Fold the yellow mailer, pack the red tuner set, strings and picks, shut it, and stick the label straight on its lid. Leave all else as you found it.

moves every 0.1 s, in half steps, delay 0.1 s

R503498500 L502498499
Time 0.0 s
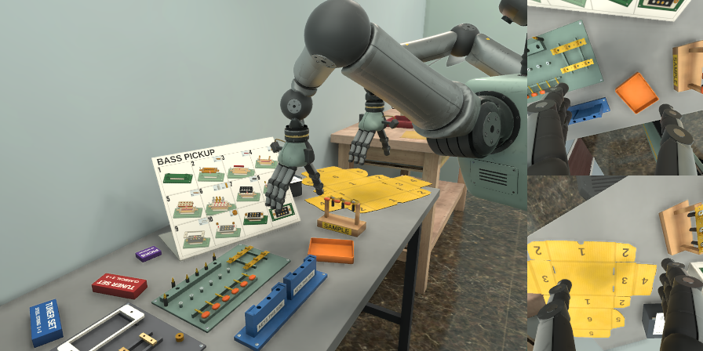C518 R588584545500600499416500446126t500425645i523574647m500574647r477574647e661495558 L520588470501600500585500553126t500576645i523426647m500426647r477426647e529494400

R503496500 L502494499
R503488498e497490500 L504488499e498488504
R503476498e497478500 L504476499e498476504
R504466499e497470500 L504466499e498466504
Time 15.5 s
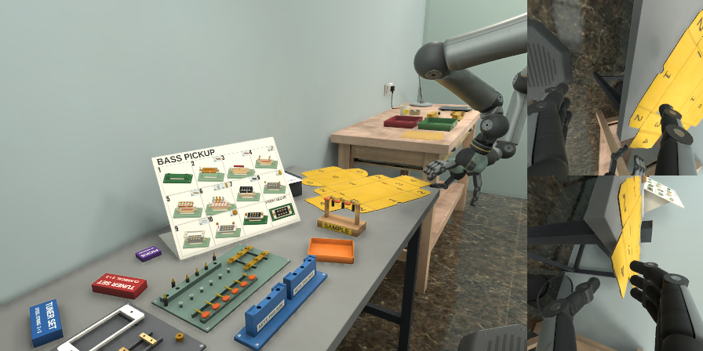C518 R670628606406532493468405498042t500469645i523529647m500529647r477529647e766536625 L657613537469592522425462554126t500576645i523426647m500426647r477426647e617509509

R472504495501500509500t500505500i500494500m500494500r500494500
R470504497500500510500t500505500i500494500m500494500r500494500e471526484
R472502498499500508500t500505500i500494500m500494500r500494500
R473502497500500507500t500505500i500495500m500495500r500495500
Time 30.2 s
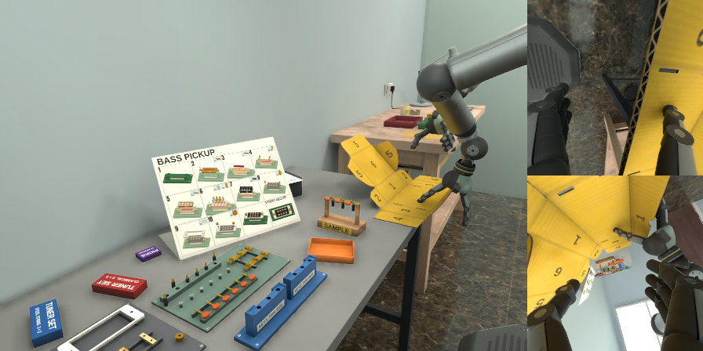C518 R657586582446553434568480429096t500439644i523553647m500553647r477553647e756499640 L653633540479596516422473556126t500580643i523426647m500426647r477426647e613522495

R559534458508488511500t500493501i500511500m500511500r500511500e530522493 Lt500460510
R541528471506490508500t500490501i500511500m500512500r500511500
R503498500500500500500i500511500m500511500r500511500
R463468531493508490500t500492500i500509500m500509500r500509500
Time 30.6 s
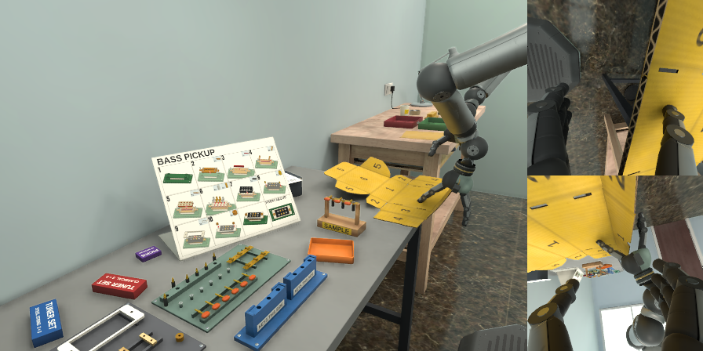C518 R669593573447553433575491434111t500435645i523563647m500564647r477563647e762503639 L653633540479596516422473556126t500580643i523426647m500426647r477426647e613522495

R435458554488512484500t500494500
R422462566486512483500m500502500 Lt500460509
R421478579487508485500
R431494589491502487500t500498500i500501500r500501500e432496502
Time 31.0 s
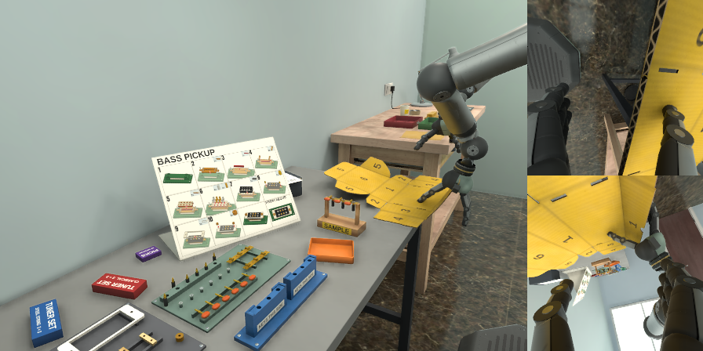C518 R658586583447553433568479430126t500427645i523572647m500573647r477573647e758500640 L653633540479596516422473556126t500580643i523426647m500426647r477426647e613522495

R454502584492498489500t500498500m500501500e438496500
R487508575496492488500i500501500
R524520579504476492500 L511526485484502482500t500461509
R550532580512460496500 L511524485483502480500
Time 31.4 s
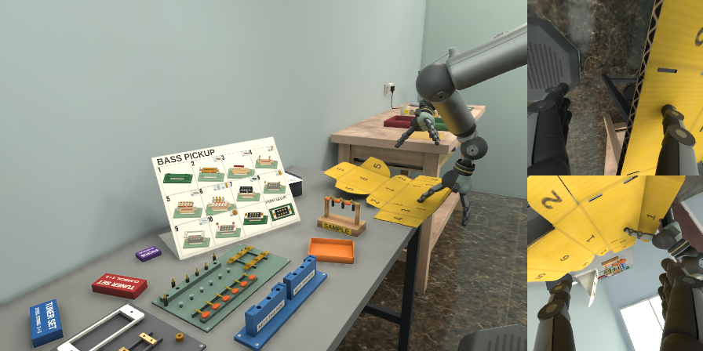C518 R648586601454553429567468433126t500425645i523574647m500573647r477574647e746499640 L653633540478596516422473556126t500578644i523426647m500426647r477426647e613522495

R553542578516454498500 L511520485482504478500
R547550565516458498500 L510518486481504477500
R530558535512472496500 L511516487481502477500
R518568504511486495500 L511516487479502478500
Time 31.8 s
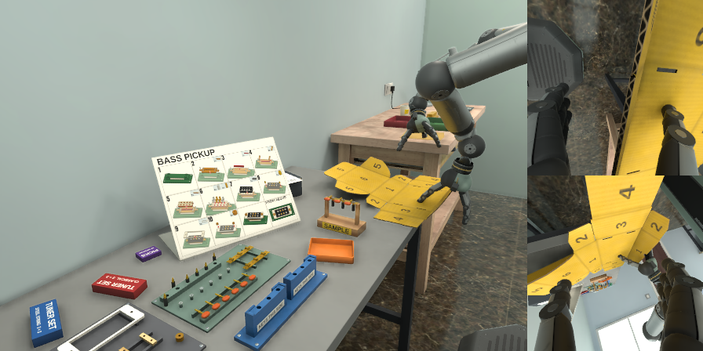C518 R659595618477561424584472453126t500424645i523574647m500574647r477574647e730496637 L653632540482597514421477557126t500579643i523426647m500426647r477426647e612521494

R516582488509494496500e472554481 L511516487479502478500
R518584484508498497500e482560481 L511516487482502478500
R517570486506500498500 L511518487483502480500
R509548489506500498500
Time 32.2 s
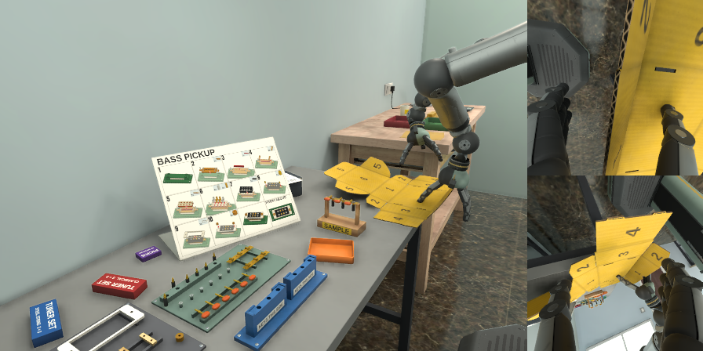C518 R663612618484566426586472457126t500424645i523574647m500574647r477574647e724506633 L653631540487599510420484558126t500577644i523426647m500426647r477426647e612519494

R504524492 L511522485
R502506496 Lt500464508
L511524485487504485500
hold
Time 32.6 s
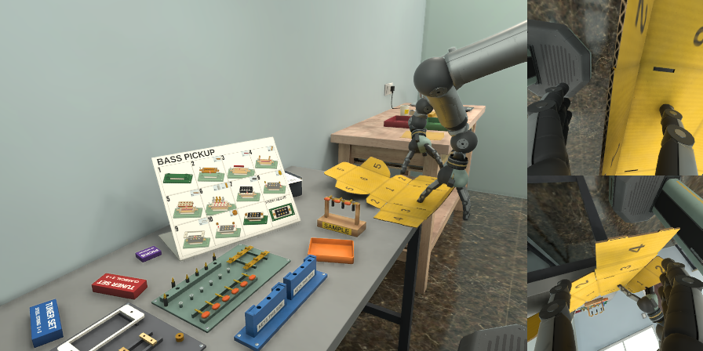C518 R664619617485568428586473456126t500424645i523574647m500574647r477574647e723510632 L653630540488599509420485558126t500576644i523426647m500426647r477426647e611518494

Lt500465508
R497500500500502500500t500502500i500498500m500498500r500498500
R491500501497506500500t500505500i500495500m500495500r500495500
R483498504493514497500 Lt500466508
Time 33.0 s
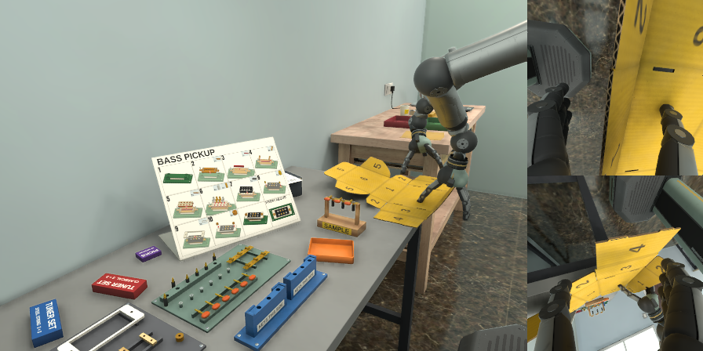C518 R664619617484568428585473455126t500426646i523573647m500572647r477572647e723510632 L653630540488599509420485558126t500576644i523426647m500426647r477426647e611518494

R470498507489526498500t500503499i500496499m500496499r500496499
R458498510486538498500t500503499i500496499m500496499r500496499
R449498512480548497500t500503500i500495500m500496500r500496500 Lt500467508
R440498513478554496500t500505500i500494500m500495500r500495500
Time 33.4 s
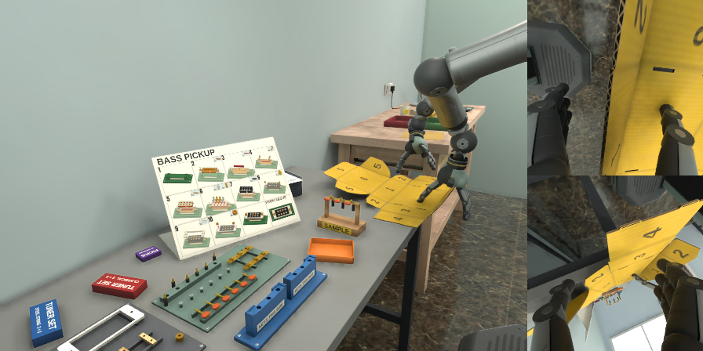C518 R656618619469561427573466440118t500431645i523566646m500566647r477566646e725515631 L653630540488599509420485558126t500576644i523426647m500426647r477426647e611518494

R434498510477554495500i500494500m500495500r500495500
R428496510475556496500t500505500i500495500m500495500r500495500 Lt500468508
R429496507475554496500t500507500i500494500m500495500r500495500
R430498506476548497500t500509499i500494500m500495500r500495500
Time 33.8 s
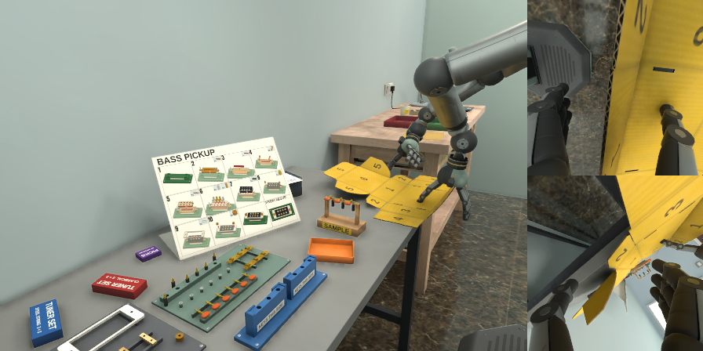C518 R640618621443550435542450424107t500436645i523560646m500560647r477560647e730526628 L653630540488599509420485558126t500577644i523426647m500426647r477426647e611518494

R433496499477540499500m500495500r500495500 Lt500468508
R437496491480532500500t500502499i500495500m500495500r500495500
R439496480483520500500t500501500m500495500r500495500 Lt500469508
R438496468483510500500t500501500
